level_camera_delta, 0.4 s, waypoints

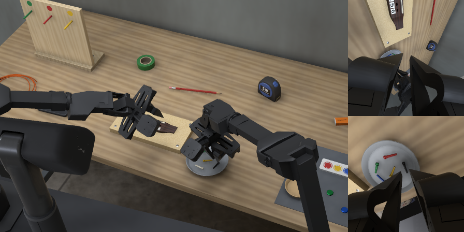R 21 1269 1045, -1 100 3, 72 3 -70, 15. L -130 1175 1118, 59 72 36, 53 -68 50, 14. Camera 1314, -5 72 69, 100 8 0

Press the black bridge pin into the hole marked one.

R495513503499493499500 L504510507505505502500
